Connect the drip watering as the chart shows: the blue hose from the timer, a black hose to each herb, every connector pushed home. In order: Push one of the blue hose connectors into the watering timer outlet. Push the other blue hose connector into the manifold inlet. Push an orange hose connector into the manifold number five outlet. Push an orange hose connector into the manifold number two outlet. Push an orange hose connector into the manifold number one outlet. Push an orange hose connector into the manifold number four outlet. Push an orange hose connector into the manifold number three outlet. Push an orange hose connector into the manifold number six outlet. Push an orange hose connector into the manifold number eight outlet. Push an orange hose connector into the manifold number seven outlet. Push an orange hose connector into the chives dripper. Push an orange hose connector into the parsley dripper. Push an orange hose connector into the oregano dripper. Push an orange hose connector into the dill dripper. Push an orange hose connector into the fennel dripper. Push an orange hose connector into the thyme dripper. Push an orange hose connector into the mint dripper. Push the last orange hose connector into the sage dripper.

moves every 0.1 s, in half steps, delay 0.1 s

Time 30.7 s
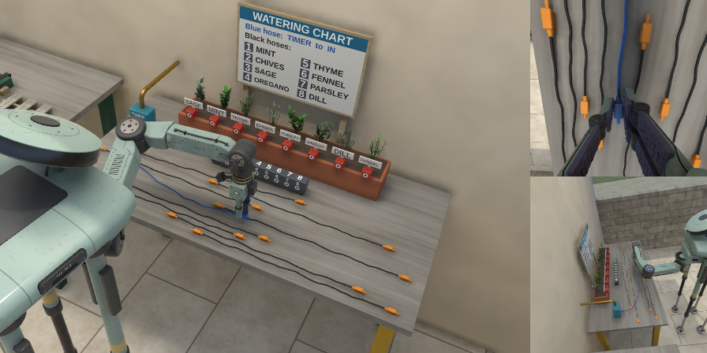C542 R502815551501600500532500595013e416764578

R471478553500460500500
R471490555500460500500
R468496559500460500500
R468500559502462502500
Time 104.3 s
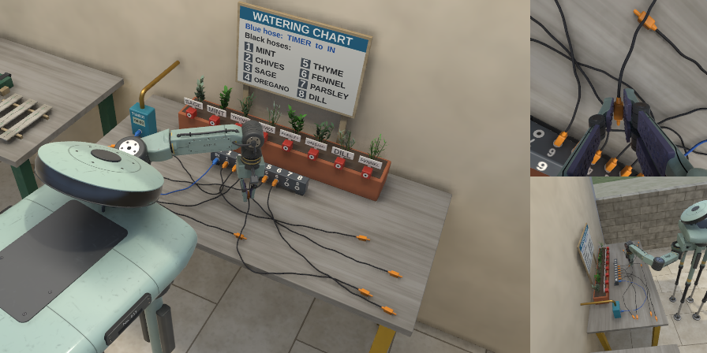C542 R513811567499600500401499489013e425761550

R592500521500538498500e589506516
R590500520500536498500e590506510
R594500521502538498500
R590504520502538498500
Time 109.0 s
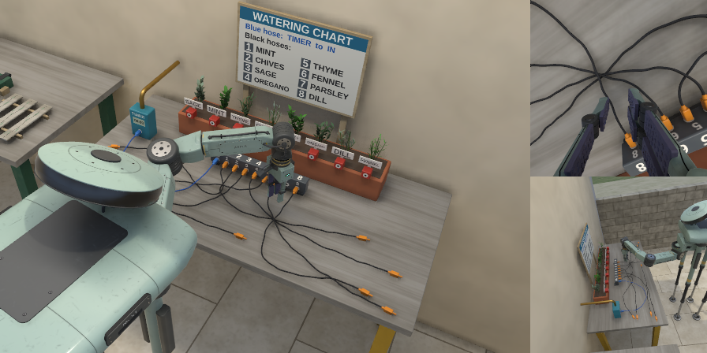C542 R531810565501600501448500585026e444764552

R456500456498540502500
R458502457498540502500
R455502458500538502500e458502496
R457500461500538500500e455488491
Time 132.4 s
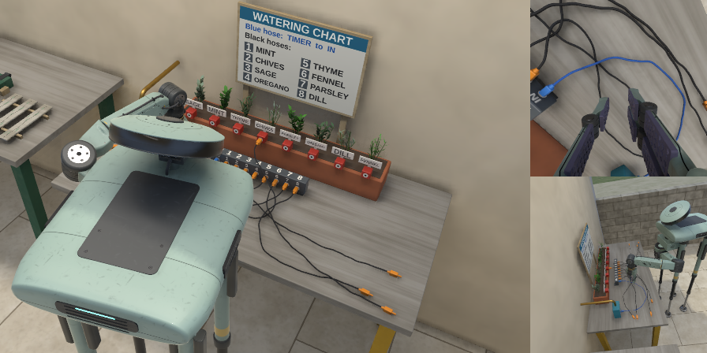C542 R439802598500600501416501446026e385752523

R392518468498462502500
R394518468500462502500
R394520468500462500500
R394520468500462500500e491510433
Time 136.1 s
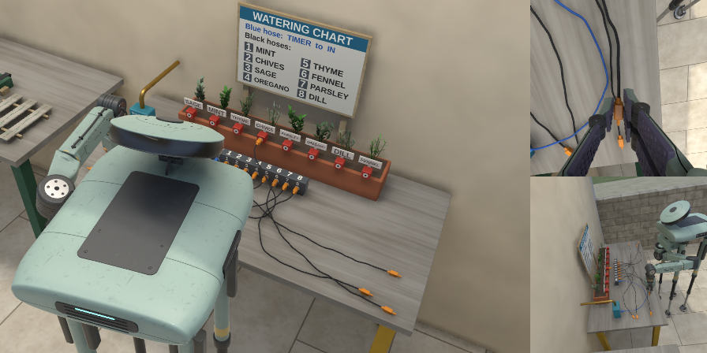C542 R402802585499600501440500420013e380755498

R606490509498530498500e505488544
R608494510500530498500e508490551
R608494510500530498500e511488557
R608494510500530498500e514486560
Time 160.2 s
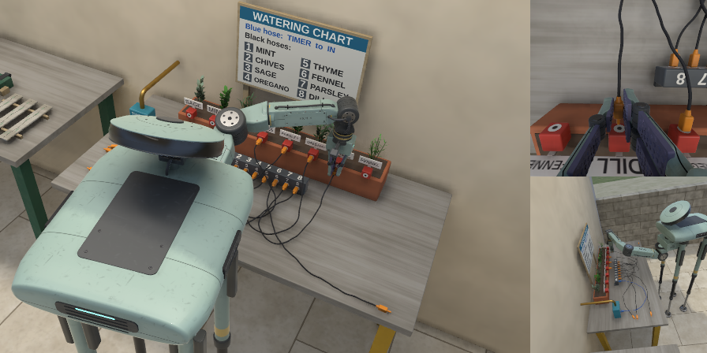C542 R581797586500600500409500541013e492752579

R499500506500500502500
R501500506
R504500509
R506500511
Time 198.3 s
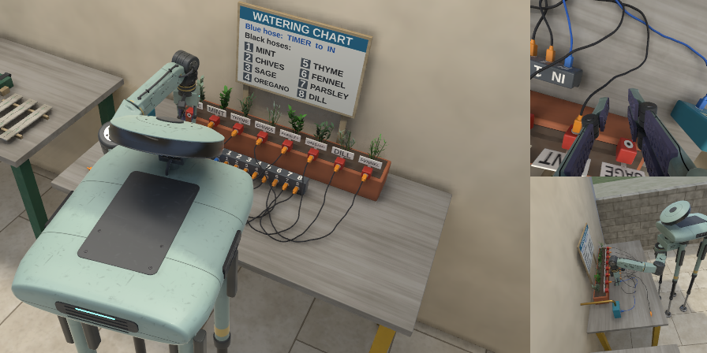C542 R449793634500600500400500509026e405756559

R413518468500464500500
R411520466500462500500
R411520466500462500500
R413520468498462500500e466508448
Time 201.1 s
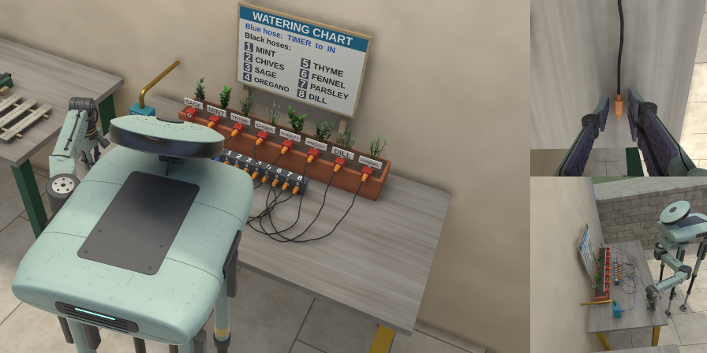C542 R370823605500600500455500411026e378772515

hold
hold
R500500500500500500474
hold
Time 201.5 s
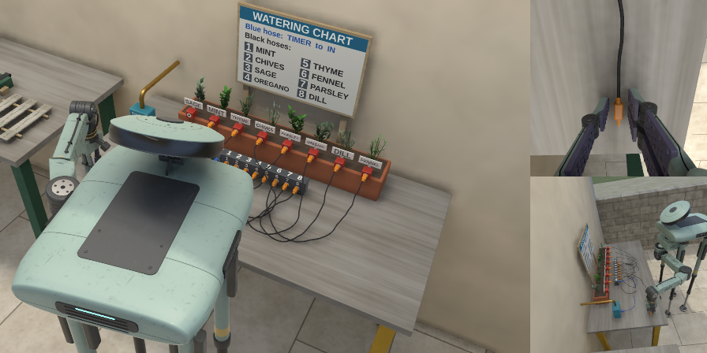C542 R370824605500600500455500411026e378773515

hold
hold
hold
hold
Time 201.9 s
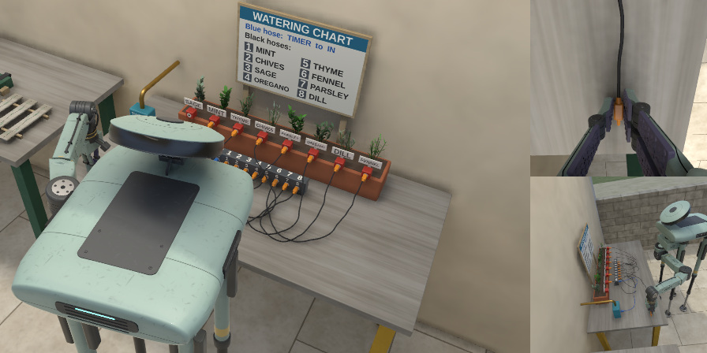C542 R370824605500600500455500411014e378773515

hold
hold
R500486500500502500500e502486500
R500468500500506500500
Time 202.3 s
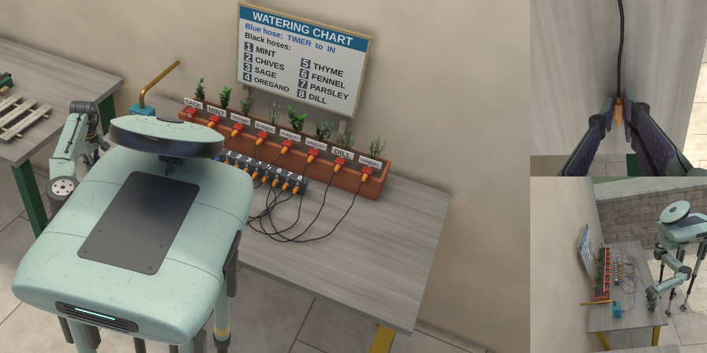C542 R370824605500600500455500411013e378773515

R502444500500518500500
R504428503500528500500
R513418507500534500500e510462512
R528422514500538500500e513460519
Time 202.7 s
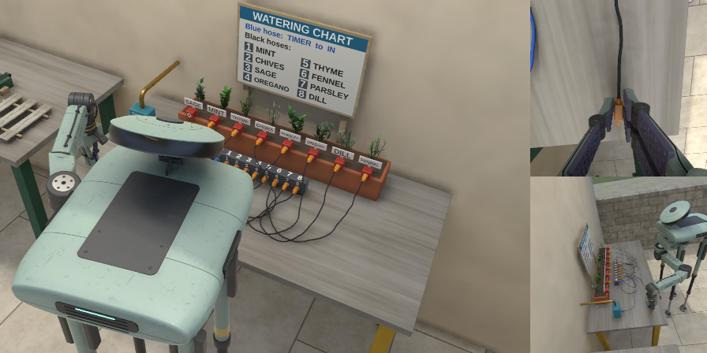C542 R370814605500600500445500416013e379768516

R548442524500538500500e513470525
R567460534500538500500e514482533
R576476538500538500500e514488540
R578484538500536500500e516490544
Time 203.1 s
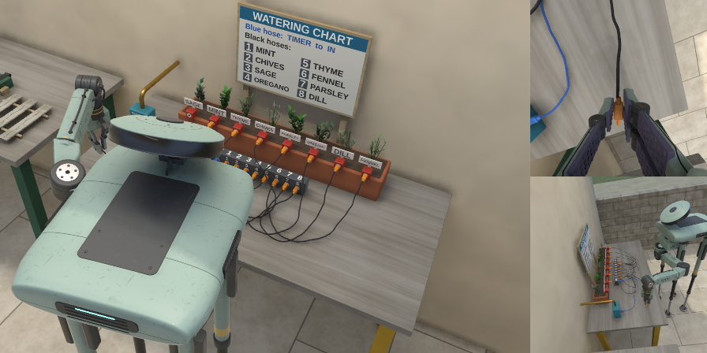C542 R380801609500600500424500434013e382761521

R580490539500536500500e516494544
R580490539500538500500e518496544
R580490539500538500500e521496549
R580490540500538498500e523496547
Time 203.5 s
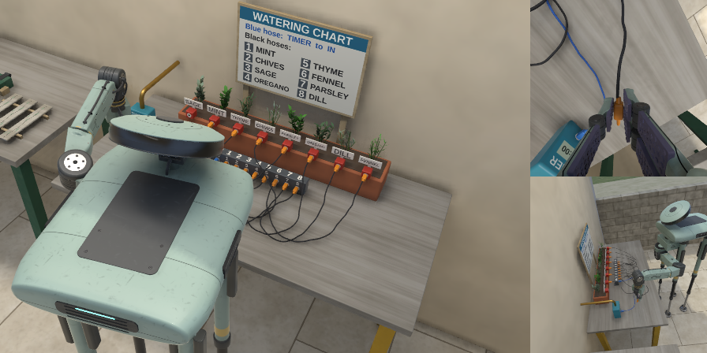C542 R396798617500600500410500457013e385760530

R580490540500538498500
R580490539500538500500
R580488539500536500500
R578490538502536500500
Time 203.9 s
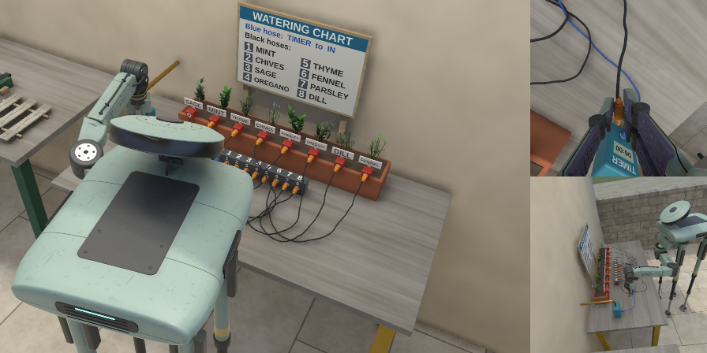C542 R413796626500600500401500484013e391759542

R580490540502538498500e538492553
R580490540500538500500
R577492542500536500500
R572498547502536500500
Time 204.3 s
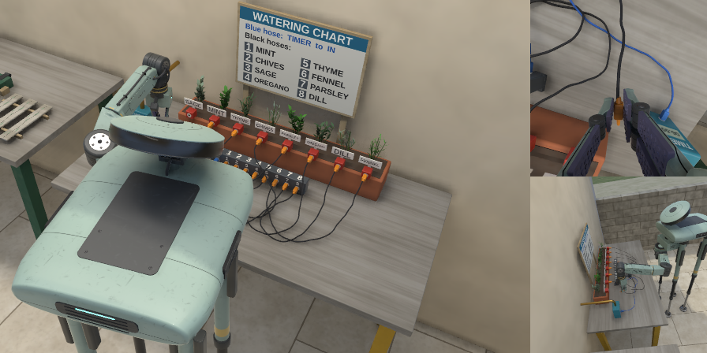C542 R430794634500600500401500511013e399758553

R560510557502536500500
R543520562500532500500e553508551
R529522551500524500500
R518516534502514500500
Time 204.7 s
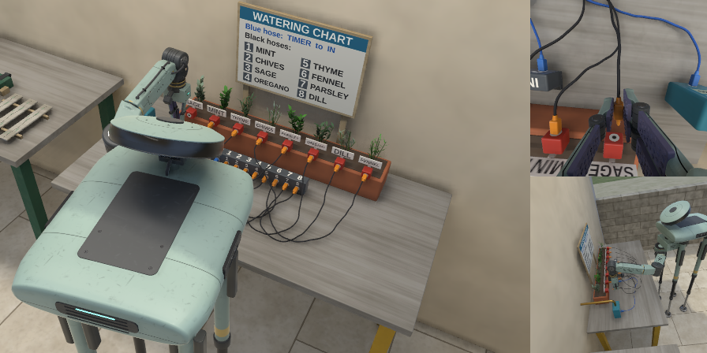C542 R443795645500600499407501536013e410759565

R507508516
R501502506
hold
hold
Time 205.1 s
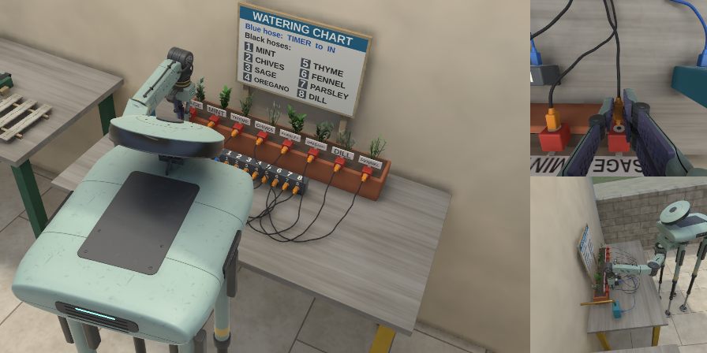C542 R445797650500600500409500542013e414760568

R500500502
R501502506
R504502509
R505502513
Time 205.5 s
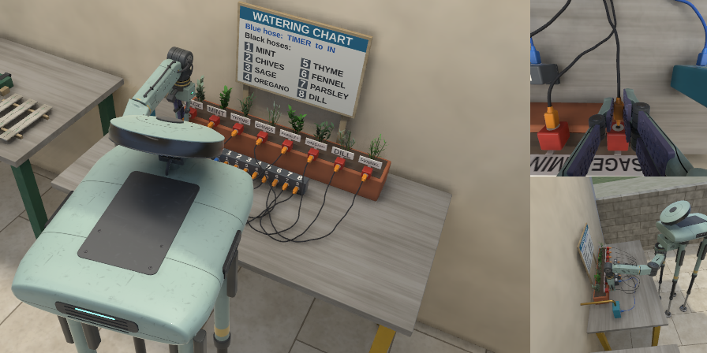C542 R445798651500600500409500541013e414760569

R507500516
R507500516
R509500518
R509500518
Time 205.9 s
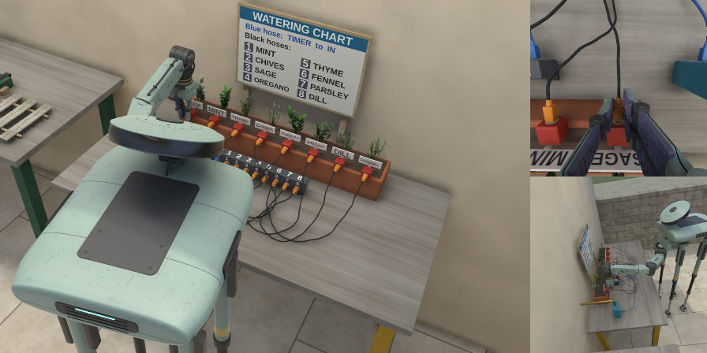C542 R446797653500600499409500541013e418760571

R507500516
hold
R501502504
R498502498
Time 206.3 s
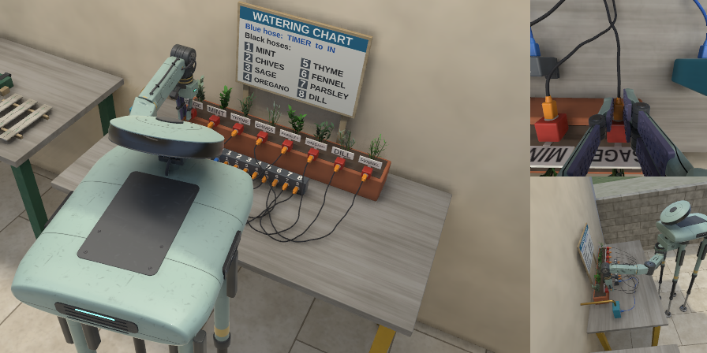C542 R447797654500600499409500541013e420760572

hold
hold
R500500498500502500514
R500500498500502500513
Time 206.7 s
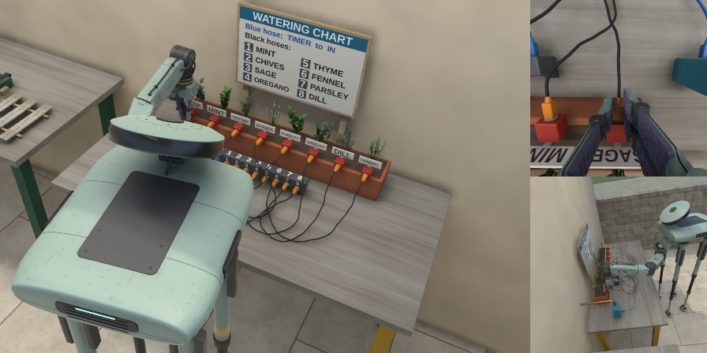C542 R447798654500600500409500541013e418761571

hold
hold
hold
hold
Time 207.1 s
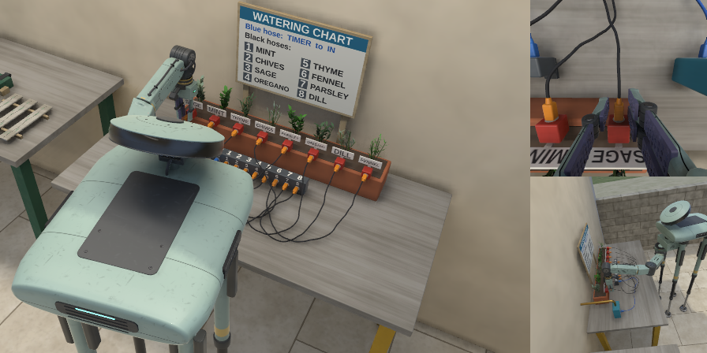C542 R447798654500600500409500542026e418761571

R500498500500498500514
R498488500
R497472495
R492454480e495470487
R483444462
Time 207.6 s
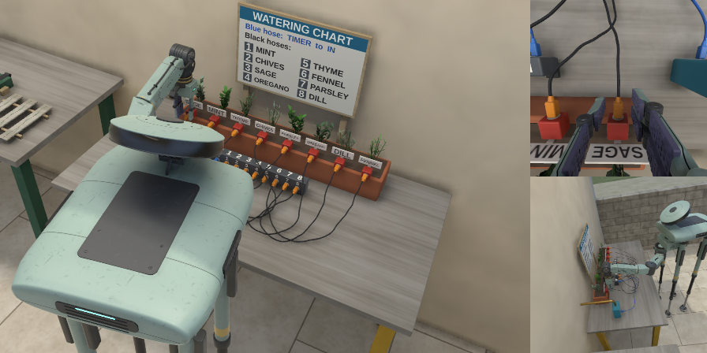C542 R446794653500600500409500541040e418758570

R471444441
R464456423
R458464414e435482436
R460466414e442482433
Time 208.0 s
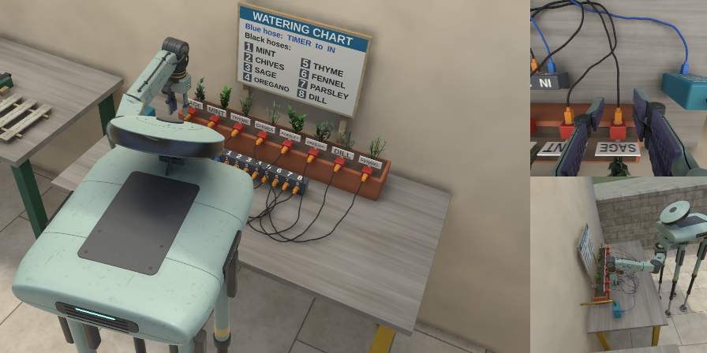C542 R441784642500600501409499541040e410754562

R460464414e448484434
R465468422e457488440
R473476442e470492455
R483486462e483494472
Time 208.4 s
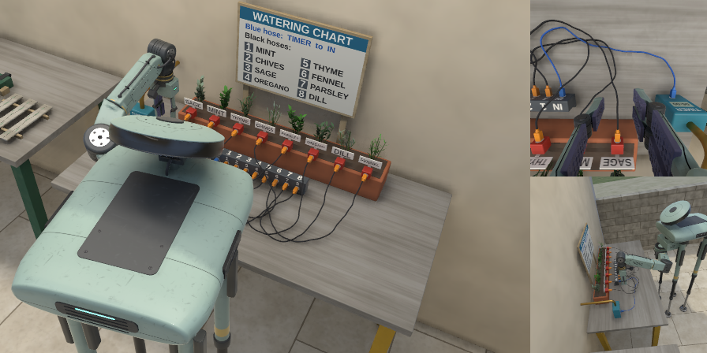C542 R432776623500600501409499541040e397750546

R491494484
hold
R500500500
hold
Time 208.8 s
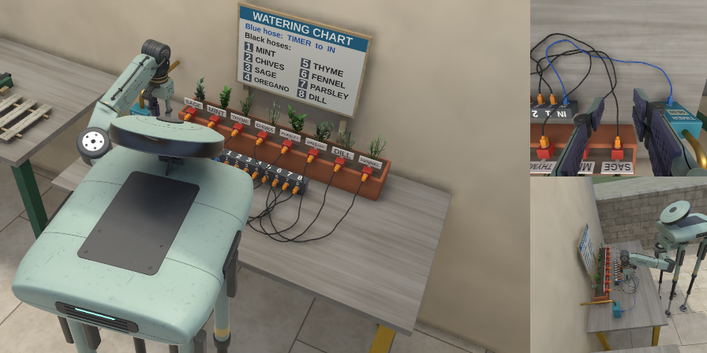C542 R431775620500600501409500541040e396750544

hold
hold
hold
hold
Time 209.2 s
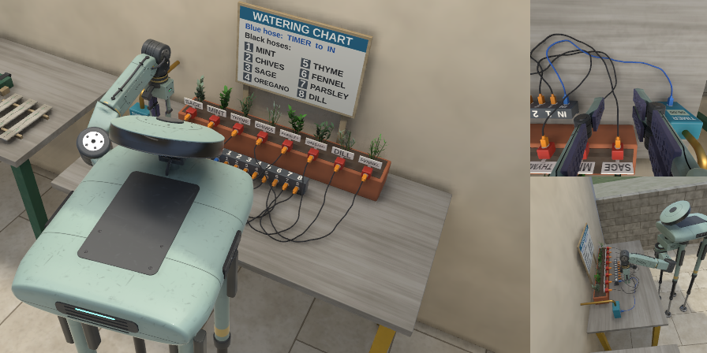C542 R431775620500600500409500541040e396750544

hold
hold
hold
hold
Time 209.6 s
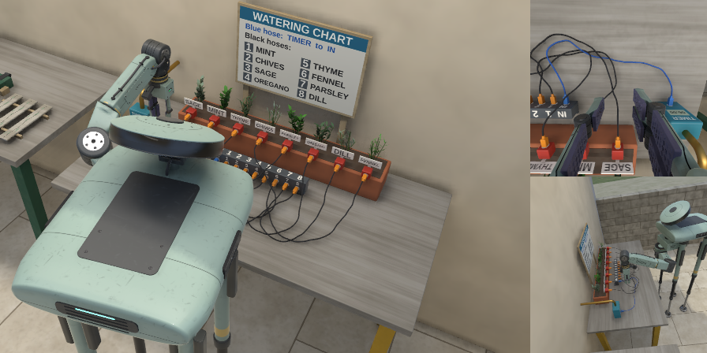C542 R431775620500600500409500541040e396750544

done
